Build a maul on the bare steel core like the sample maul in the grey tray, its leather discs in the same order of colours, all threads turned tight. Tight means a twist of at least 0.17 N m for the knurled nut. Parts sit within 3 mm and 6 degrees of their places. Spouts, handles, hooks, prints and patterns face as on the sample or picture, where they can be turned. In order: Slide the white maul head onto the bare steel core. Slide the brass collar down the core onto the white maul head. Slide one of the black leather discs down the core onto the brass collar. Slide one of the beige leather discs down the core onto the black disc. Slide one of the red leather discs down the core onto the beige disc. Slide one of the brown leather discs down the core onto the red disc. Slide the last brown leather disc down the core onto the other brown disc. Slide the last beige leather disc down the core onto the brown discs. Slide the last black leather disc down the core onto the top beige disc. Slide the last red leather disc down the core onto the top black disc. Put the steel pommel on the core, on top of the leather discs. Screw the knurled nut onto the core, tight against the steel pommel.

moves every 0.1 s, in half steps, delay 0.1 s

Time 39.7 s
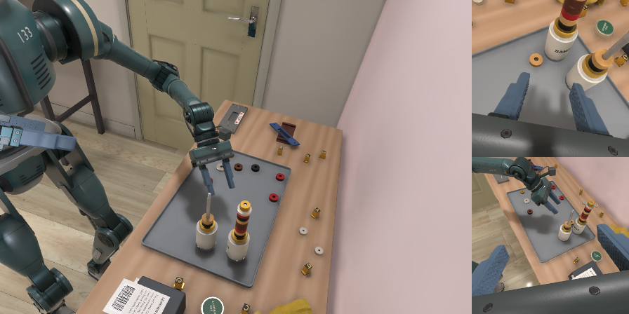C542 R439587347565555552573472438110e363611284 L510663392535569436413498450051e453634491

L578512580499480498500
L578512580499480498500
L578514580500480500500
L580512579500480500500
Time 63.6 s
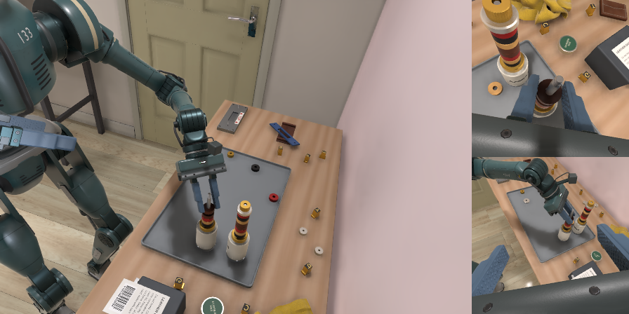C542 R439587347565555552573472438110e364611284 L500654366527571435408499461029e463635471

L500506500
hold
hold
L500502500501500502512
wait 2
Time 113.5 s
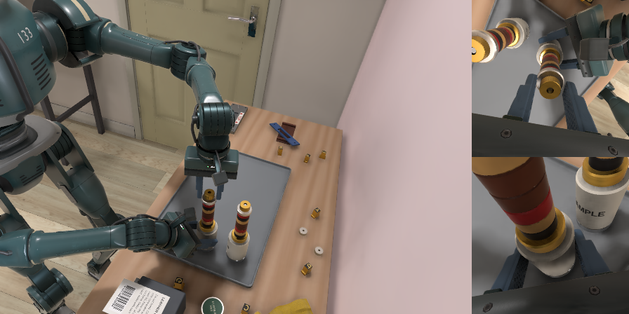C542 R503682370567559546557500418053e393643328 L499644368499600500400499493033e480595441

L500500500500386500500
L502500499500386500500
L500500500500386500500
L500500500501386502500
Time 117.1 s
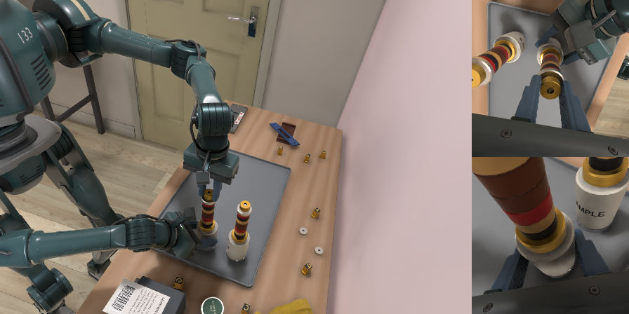C542 R503682370567558546557499418053e393643328 L499644368500600500408500538024e480594441

L500500500500614500500
L498500501498616501500
L500500500500616500500
L500500500500614500500
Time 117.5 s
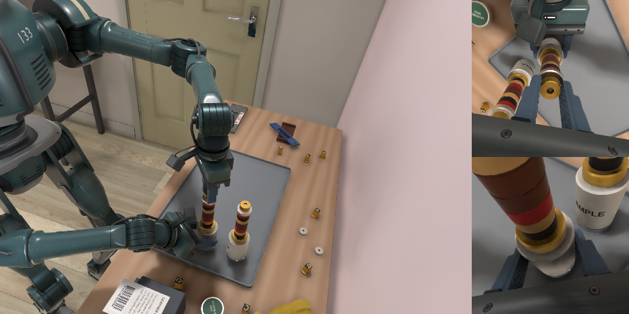C542 R503682370567559546557499418053e393643328 L499644368500600500476500597024e480593441

L500500500500612500500
L500500500500614500500
L500500500500614500500
L499500498500606500500
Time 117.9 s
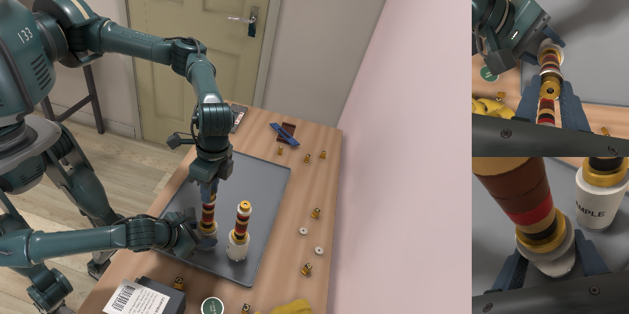C542 R503682370567559546557499418053e393643328 L499644368499600500555500583024e480592441

L500500500500568500500
L500500500500526500500
hold
hold
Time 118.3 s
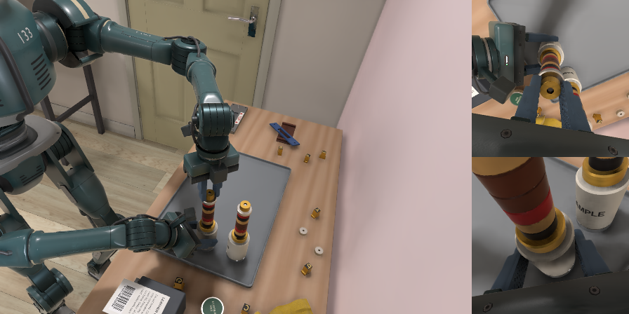C542 R503682370567558546557500418053e393643328 L499644368499600500589500546024e480591441

L500500500500454500510
L500500500500408500500
L500500500500388500500
L499500498500388500500
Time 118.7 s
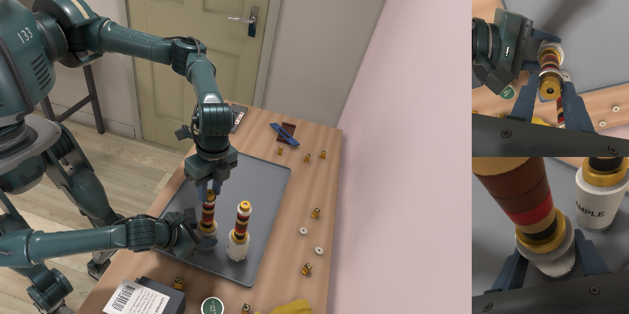C542 R503682370567559546557500418053e393643328 L499644368500600500570500572034e480592441

L500500500500386500500
L500500500500386500500
L501500502500386500500
L498500501500386500500
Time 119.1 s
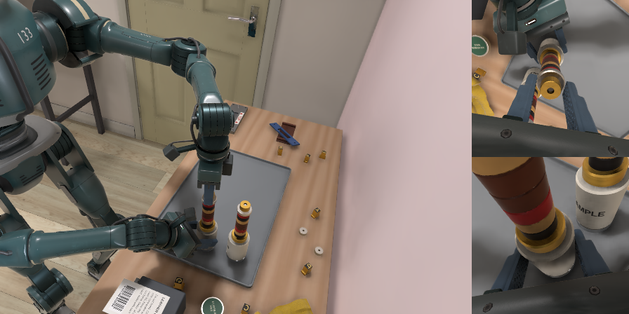C542 R503682370567558546557500418053e393643328 L499644368500600500505500600034e480592441

L500500500500386500500
L500500500500386500500
L500500500500388500500
L500500500500388500500
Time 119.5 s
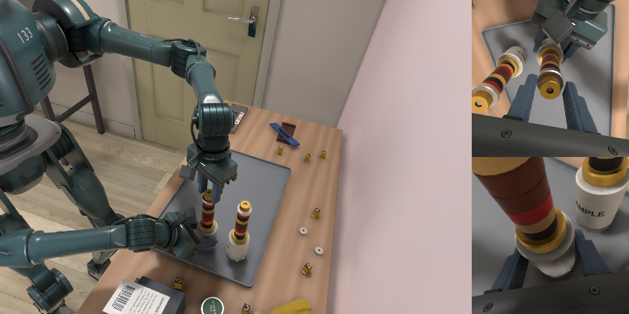C542 R503682370567558546557500418053e393643328 L499644368499600500429499571034e480593441

L500500500500386500500
L500500500500386500500
L500500500500386500500
L500500500500386500500
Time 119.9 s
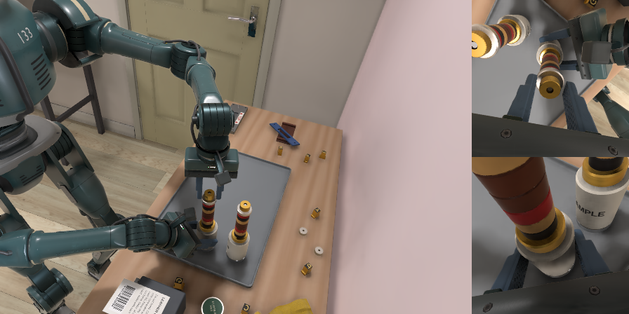C542 R503682370567559546557500418053e393643328 L499644368499600500401499485034e480594441

L500500500500388500500
L500500500500388500500e498516497
L500500500500386500500
L500502500500386500500
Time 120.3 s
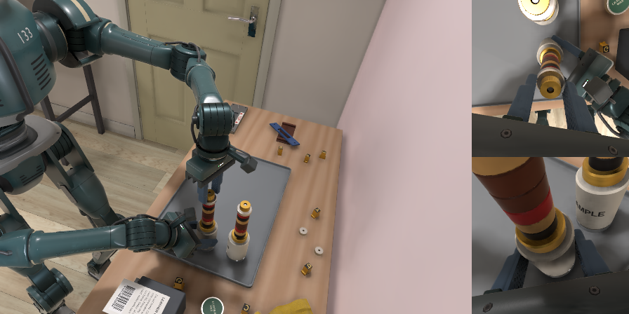C542 R503682370567558546557500418053e393643328 L499644368499600500444499417034e480596441

L500500500500386500500
L500500500500388500500
L498500501501388502500
L498500501501388502500
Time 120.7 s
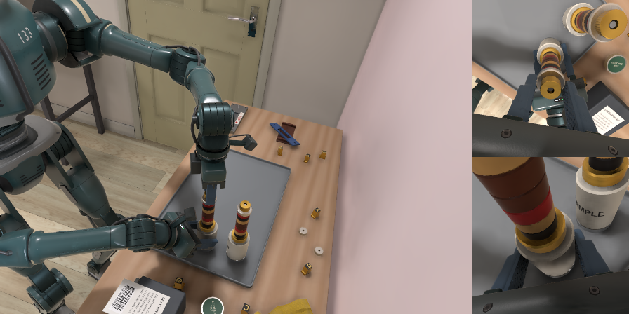C542 R503682370567559546557500418053e393643328 L499644368499600500523500403034e479598441

L500500500502388499500
L500500500502386499500
L499500498500386500500
L500500500500392500500
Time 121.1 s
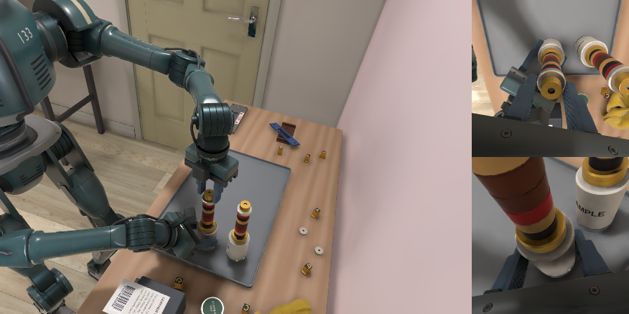C542 R503682370567558546557500418053e393643328 L499644368499600500587501451034e479600440

L500500500500432500500
hold
L500500500500496500500
hold
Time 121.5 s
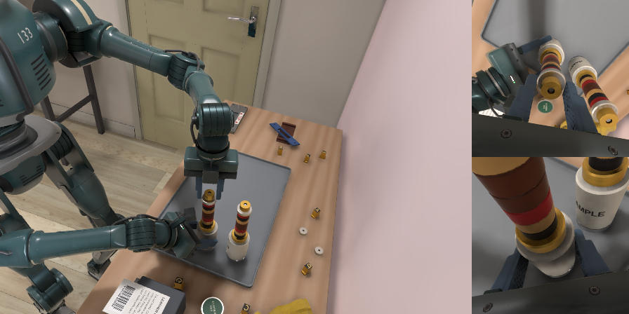C542 R503682370567559546557500418053e393643328 L499644368499600500600501500034e479601440

hold
L500500500500548500483
L500500500500594500500
L501500502500612500500
